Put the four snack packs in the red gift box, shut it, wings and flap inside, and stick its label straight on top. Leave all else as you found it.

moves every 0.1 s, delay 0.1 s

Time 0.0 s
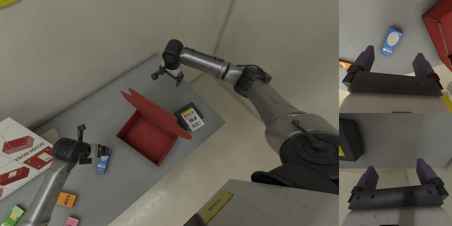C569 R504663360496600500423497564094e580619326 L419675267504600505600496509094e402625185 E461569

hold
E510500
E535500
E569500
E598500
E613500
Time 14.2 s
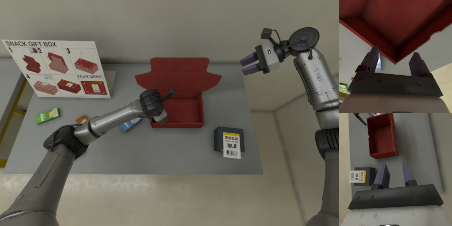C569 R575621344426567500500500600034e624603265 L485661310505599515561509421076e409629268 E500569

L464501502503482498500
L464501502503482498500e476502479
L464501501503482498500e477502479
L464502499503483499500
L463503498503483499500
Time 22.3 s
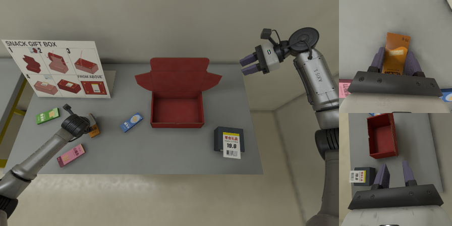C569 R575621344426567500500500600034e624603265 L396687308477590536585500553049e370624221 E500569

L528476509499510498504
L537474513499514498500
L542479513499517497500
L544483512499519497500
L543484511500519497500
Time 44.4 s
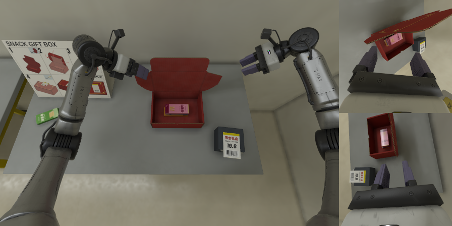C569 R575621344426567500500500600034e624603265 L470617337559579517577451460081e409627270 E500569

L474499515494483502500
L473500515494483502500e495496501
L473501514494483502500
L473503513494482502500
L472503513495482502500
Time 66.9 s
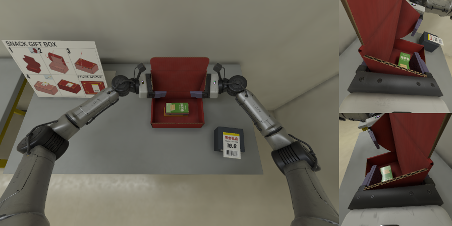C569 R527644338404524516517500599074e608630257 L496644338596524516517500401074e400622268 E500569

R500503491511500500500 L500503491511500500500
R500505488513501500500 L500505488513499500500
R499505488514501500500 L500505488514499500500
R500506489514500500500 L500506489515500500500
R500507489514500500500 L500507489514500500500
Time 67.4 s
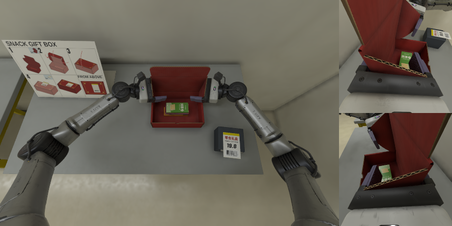C569 R527646332404520521517479596074e609635249 L496646333596520522517521404074e398628261 E500569

R500508489514500500500 L500507489514500500500
R500508490514500500500 L500508490514500500500
R500509490514500500500 L500508490514499500500
R500509490514501500500 L500509491514499500500
R500510491514501500500 L501510491514500500500
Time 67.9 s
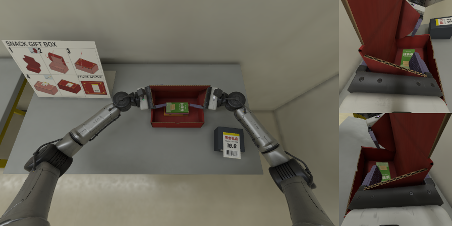C569 R527650327404514525516453587074e607641240 L496650327596513526517547413074e400637252 E500569

R500510492514500500500 L500510492514500500500
R500509493512500500500 L500509493512500501500
R500508494510500500500 L500508494510499500512
R499505497 L500505497506499500500
R500502499502501500500
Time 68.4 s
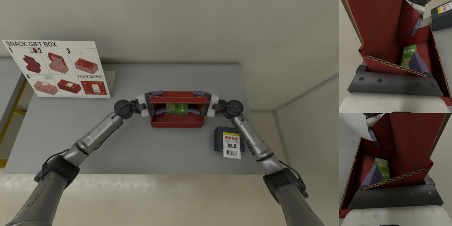C569 R527654323404507528516434573074e603646235 L496654323596506529518565426074e404643245 E500569

hold
hold
hold
L498499499
L486497497
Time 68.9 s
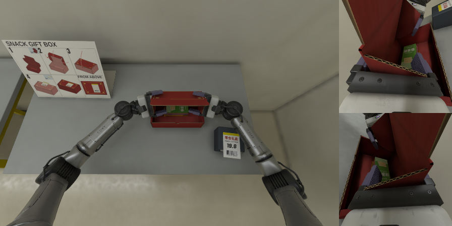C569 R527654323404507528517434573074e603646235 L496654323596507529517566427086e403643244 E500569

L470496493
L457495489
L452493485500501500464e466487479
L453489482500503501500
L456483479499504503500
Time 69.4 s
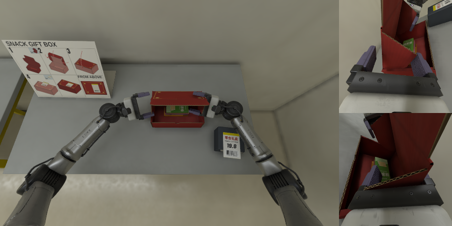C569 R528654323404507529517434573074e603646235 L476651317596507528516566426086e387637235 E500569

R500501499500499499500 L466474477498507506500
R500502498500497498500 L478467476496510507500
R501502499499496497500 L494465480492511509500
R501502499500497497500 L509467484490511511500
R500502499500497497500 L522469490489509512500
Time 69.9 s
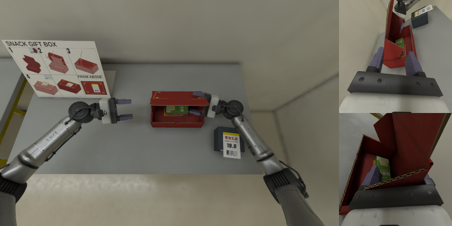C569 R528655322404511524511433574074e605644236 L465634305597525509493558419050e371618236 E500569

R500502499500497497500 L529473495488506512500
R500502498500496497500 L535476501488503513500
R500502498500496497500 L539477505489500514500
R500502498500497497500 L541480508490497515500
R501502499500497497500 L541484510491495515500
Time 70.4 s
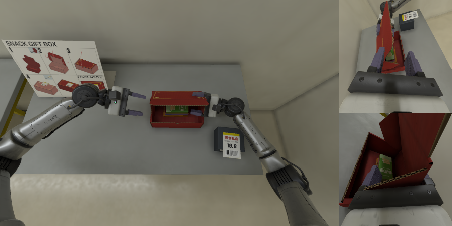C569 R528656322403516518503433574075e606642239 L483622305589546498478538410050e378608260 E500569

R500502499 L541487513492492514500
L540489514493490514500
L539493513494489513500
L537497514496488513500
L534502512496487512500
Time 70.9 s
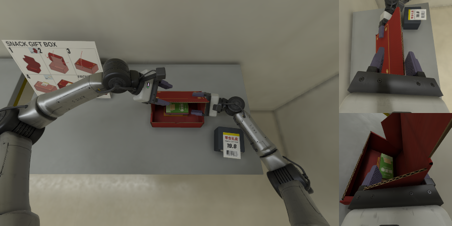C569 R529656322403517517501433575075e607642239 L505616312573568503486519403051e399599282 E500569

L530508508497487510500
L521516498498491506500
L509522489499495503500
L501527488
L500528493
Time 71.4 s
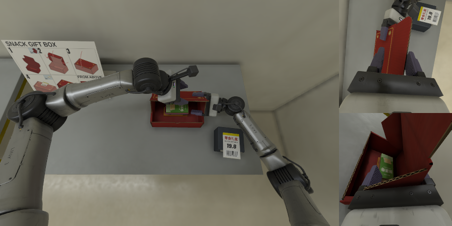C569 R529656322403517517501433574075e606642239 L516625311562578511500514401050e409601286 E500569

L499526498498500504500
L500521501496499507500
L500519507497499507500
L501521512498499505500
L501523516499499503500
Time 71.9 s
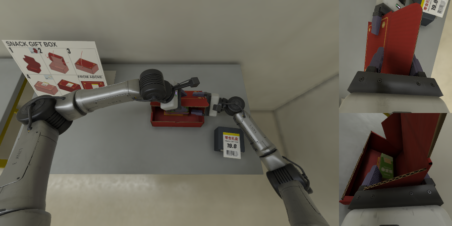C569 R529656323403517519502433574075e606642239 L516633311554584507499509400054e413603287 E500569

L501527521
L502530524
L502530523
L502524518
hold
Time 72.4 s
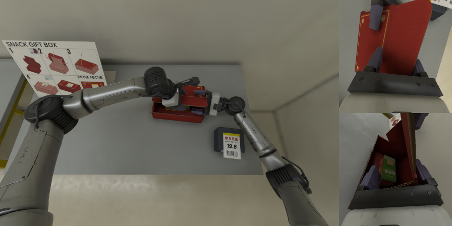C569 R530656324404515522506431572080e605643238 L516641317551586505496508400059e415605287 E500569

hold
hold
L501502504
hold
hold
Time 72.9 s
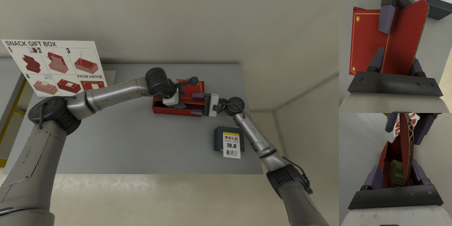C569 R528656322403517517501433574068e606642239 L516644320551586507498509400052e416606287 E500569

L499498500500498497510
L499496499
L499496499
L499497500499499498500
hold
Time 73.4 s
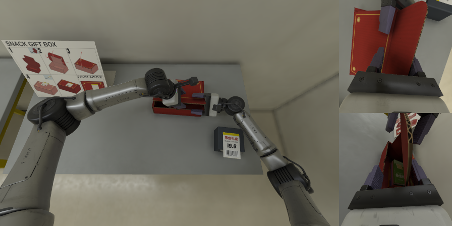C569 R528656321403518517500432574068e607642239 L516644319552585507499509400061e415606286 E500569

hold
R500500500500500500500 L500500500500500500500
hold
hold
hold
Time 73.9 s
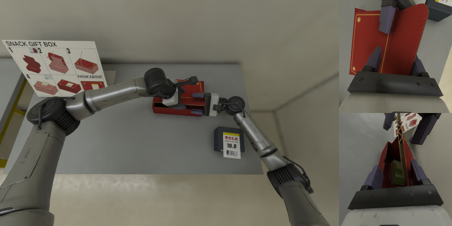C569 R528655322403518517500432573067e607642239 L516643319553585507499509400063e415606286 E500569

hold
L499483489
L497466479500500499500
L497460483500501498500
L500461492500502497500
L502460505501503496500
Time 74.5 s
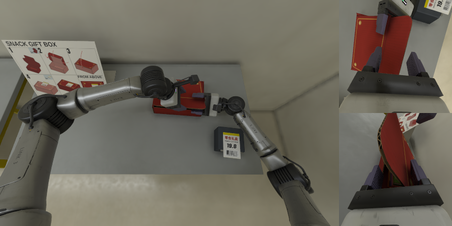C569 R528655322403518517500432574067e607642239 L515630313554584507499510400062e412600288 E500569

L503461517502504496500
L504467529502504496500
L505475536501504496500
L504483534501503497500
L503489528501501498500
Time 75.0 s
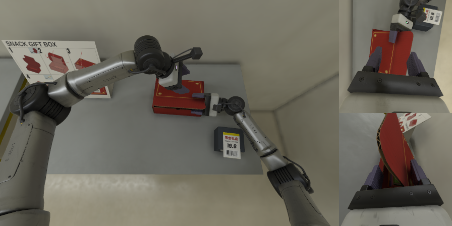C569 R528656322403518517500432574067e607642239 L517612327561579505493513401062e416592292 E500569

L502495516501500499500
hold
hold
hold
R502495505500501500519
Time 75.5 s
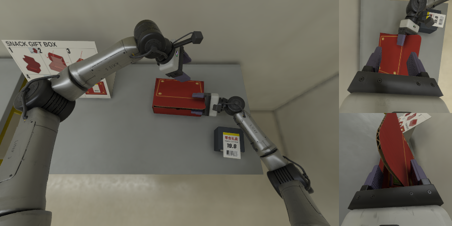C569 R528656322403518517500432574067e607642239 L518610332562578506492514401062e418591293 E500569

R505491511499503500500
R507490516499504500500
R506492518500504500500
R504496519500503500500
R502500520500502500500
